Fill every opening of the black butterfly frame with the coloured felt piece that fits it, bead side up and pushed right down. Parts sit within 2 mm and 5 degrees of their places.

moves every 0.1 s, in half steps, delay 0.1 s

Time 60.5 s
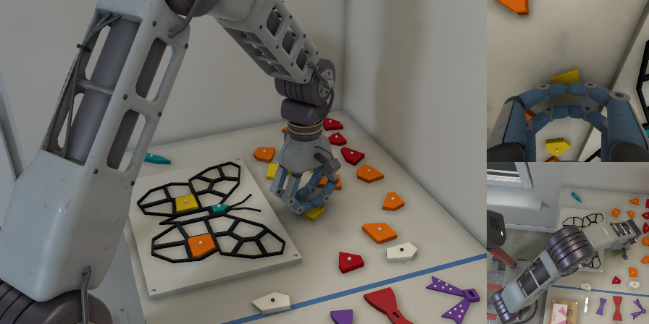C532 R524662477500600500416500446000t518491630i518507630m482506629r482494629e482539419

R466450492500536500500
R448458489500562500500
R443476486500578500500
R443494486500584500500
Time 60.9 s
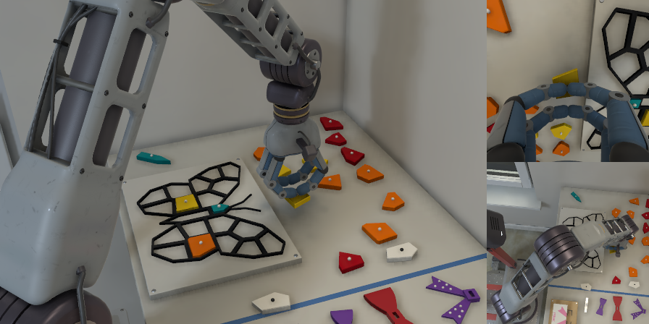C532 R517654476500600500404500473000t518491630i518507630m482506629r482494629e476534414

R446500483500586500500
R447500481499586502500
R446500479499586502500
R444500478500586500500
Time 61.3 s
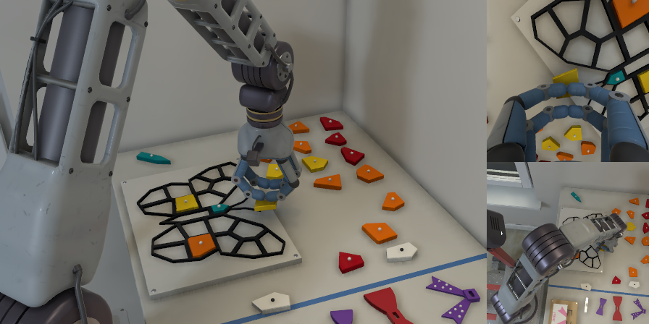C532 R504654472500600500408500538000t518491630i518507630m482506629r482494629e469529410

R442500477500586500500
R443500475500588500500
R442500473499588502500
R438502471499584502500
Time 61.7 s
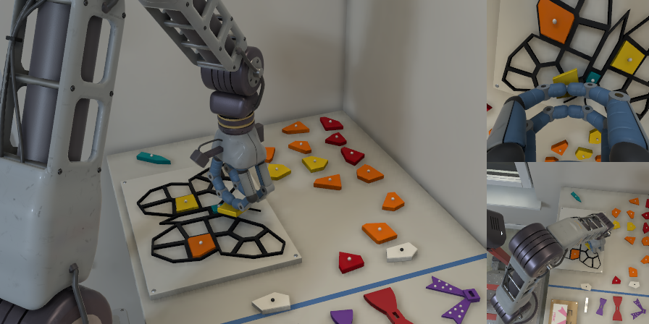C532 R493654467500600500446500584000t518491630i518507630m482506629r482494629e463525406

R432506471499576502500
R439514476500556500500
R456520485500530500500
R477518492
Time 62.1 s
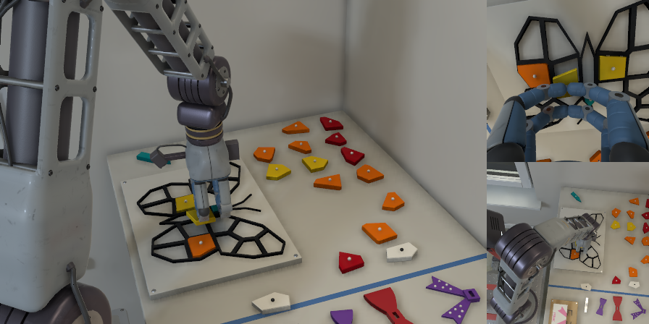C532 R482656462500600500481500598000t518491630i518507630m482506629r482494629e458523403

R488510497
R498504499500500500500
hold
hold
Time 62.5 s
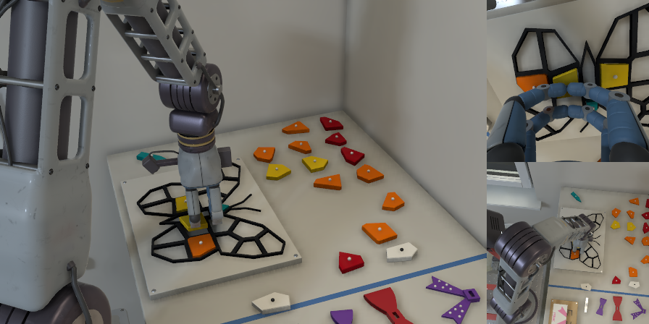C532 R480658461500600500483500599000t518491630i518507630m482506629r482494629e457523404

hold
R500502500500502500500
R500506500
R500510500
R502514501
R500514500
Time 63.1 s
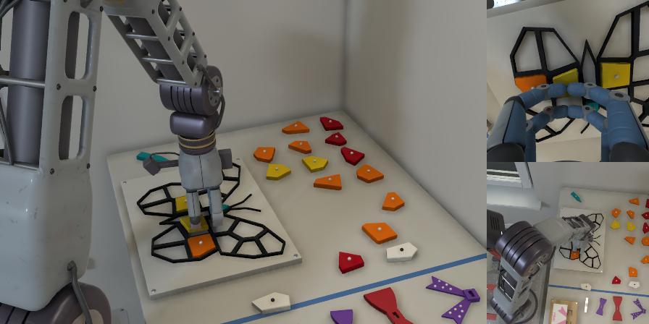C532 R480659461500600500484500599000t518491630i518507630m482506629r482494629e458524404

R500514500
hold
R500504500
hold
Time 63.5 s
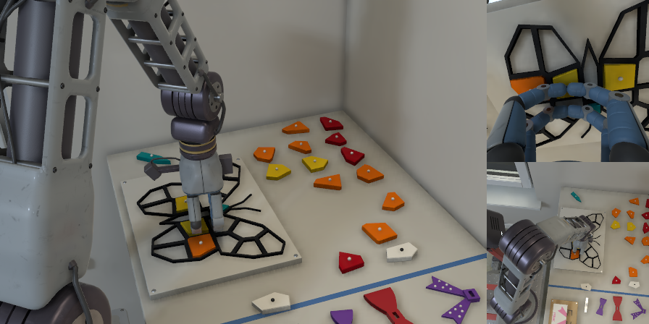C532 R480661462500600500484500599000t518491630i518507630m482506629r482494629e458525406

hold
R500500500t500502499i500497499m500498499r500502499
R500498500t500500501i500499500m500499500r500501500
Rt500499500i500501500m500501500r500499500
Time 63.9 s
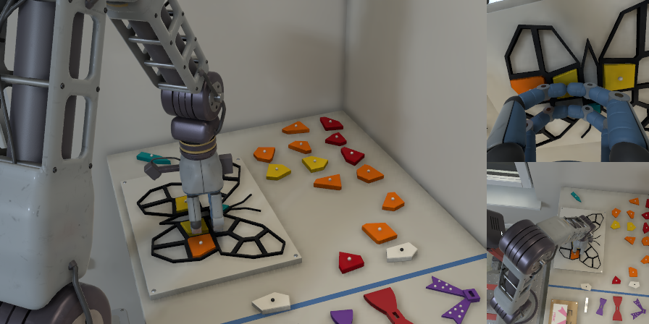C532 R480661462500600500484500599000t518491630i518507630m482506629r482494629e458525406

R500498500
Rt500498500i500502500m500501500r500499500
Rt500497500i500504500m500504500r500497500
Rt500494500i500507500m500507500r500493500
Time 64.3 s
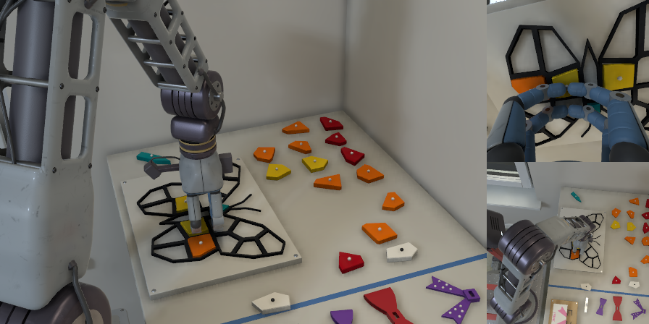C532 R480660462500600500484500599002t518490630i518508630m482508630r482492630e458525406

Rt500496500
Rm500504501r500495501
R503496497m500502501
R508486491
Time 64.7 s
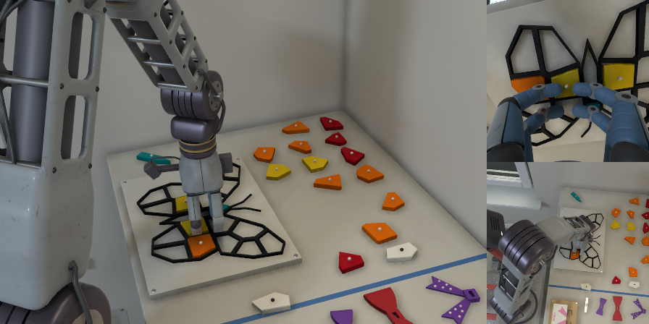C532 R480660461500600500484500599013t518485630i518515630m482514630r482486630e458524406

R517478475500492500500
R532480455500472500500
R542488442500450500500
R545494441500434500500
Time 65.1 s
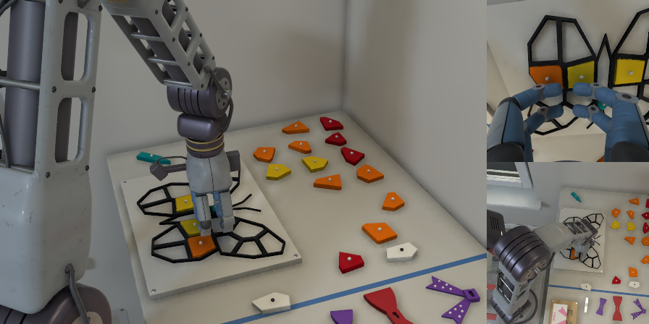C532 R485657455500600500472500596014t518485630i518515630m482514631r482485631e458523401

R542498444500426500500
R539500445500424500500
R538500442498424499500
R536500442498424499500
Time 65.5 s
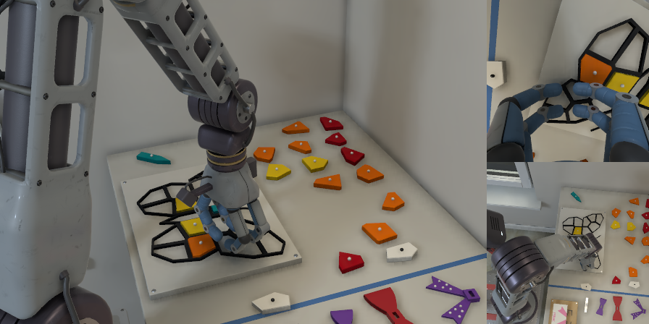C532 R493656444500600501429499571014t518485630i518515630m482514631r482485631e461521394

R536500442498422499500
R537500440500422500500
R536502437500426500500
R537506435500434500500
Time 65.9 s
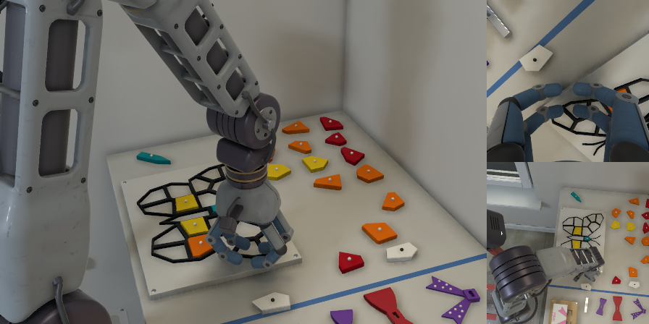C532 R500656432500600500403499525014t518485630i518515630m482514631r482485631e462519388

R534512441498448499500
R527518457499470497500
R517518477
R507510490
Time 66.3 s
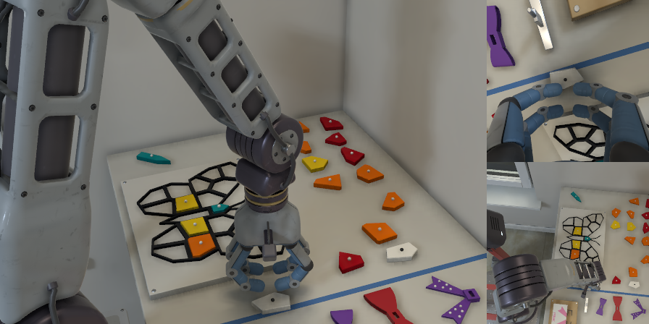C532 R506659421500600500400500495014t518485630i518515630m482514631r482485631e465519385

hold
hold
hold
hold
R499510502t500503500i500498500m500497500r500503500
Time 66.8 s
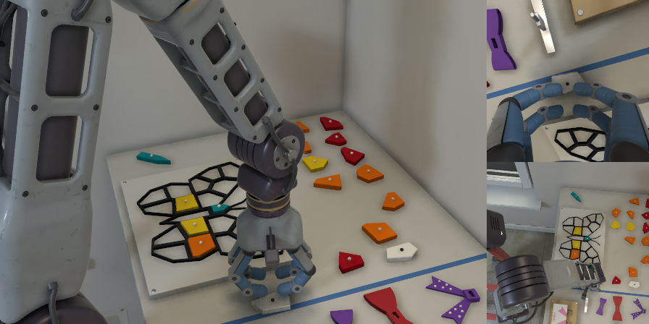C532 R507660421500600500400500495014t518485630i518515630m482514631r482485631e466520385

R499518502t500505500i500495500m500495500r500505500
R499520502r500505500
R499516502t500504500i500495500m500495500r500505500
Rt500503500i500495500m500495500r500505500
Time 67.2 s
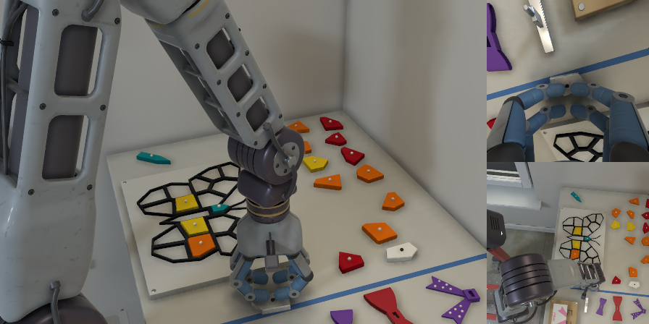C532 R507663421500600500400500495005t518490630i518511630m482510631r482490631e468521387

R500504500t500503500i500495500m500495500r500505500
Rt500498501i500495501m500496500r500504500
Rt500500499i500498498m500498498r500502498
Rt500502497i500496496m500496496r500504496
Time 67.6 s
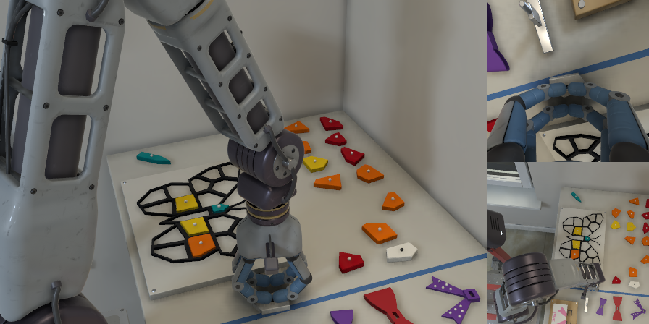C532 R507664421500600500400500495001t518490631i518507631m482507631r482493631e469521388

Rt500504497i500497497
Rt500504498i500495497m500495497r500506497
R500490500m500495498
R500474500
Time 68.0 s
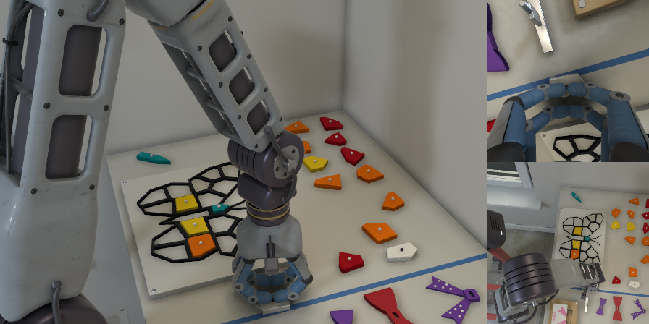C532 R507664421500600500400500495000t518491630i518507630m482506630r482494630e469521388

R503458512500514500500
R508452532499542502500
R512460547499566502500
R514478554500580500500
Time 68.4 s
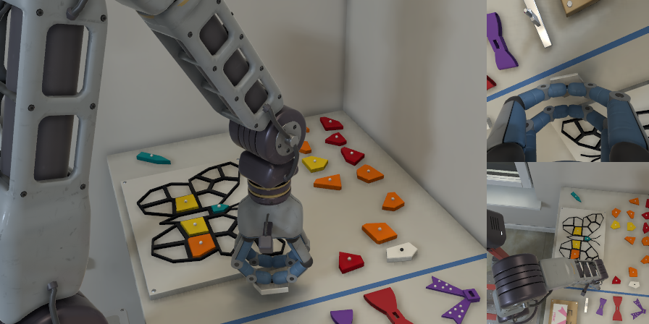C532 R508656425500600500401500513000t518491630i518508630m482506630r482494630e465519385

R513494556500584500500
R512500553500588500500
R513500551500588500500
R511500550500588500500
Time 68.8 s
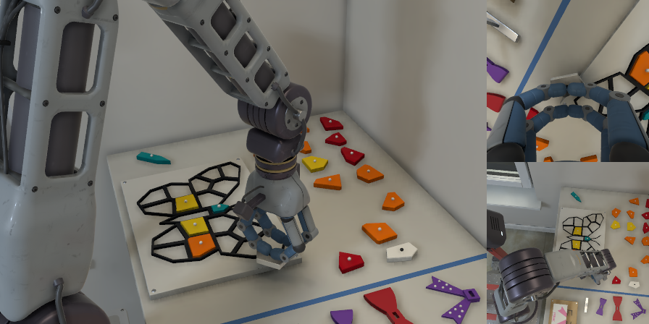C532 R511654437500600499430500572000t518491630i518507630m482506630r482494630e467521391

R509502550501584498500
R505506548501580498500
R505512544502560501500
R502520536502534501500
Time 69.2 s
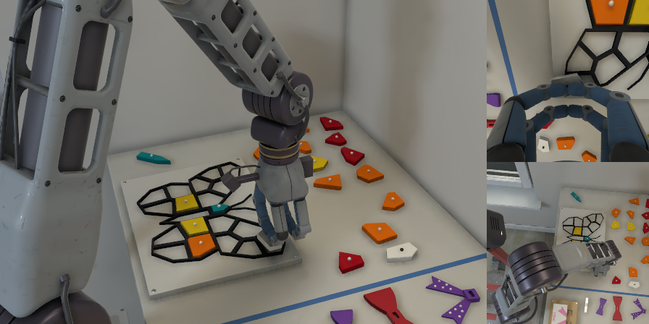C532 R512655446500600500472501596000t518491630i518507630m482506630r482494630e469523395

R500518524
R499510513500504500500
hold
hold
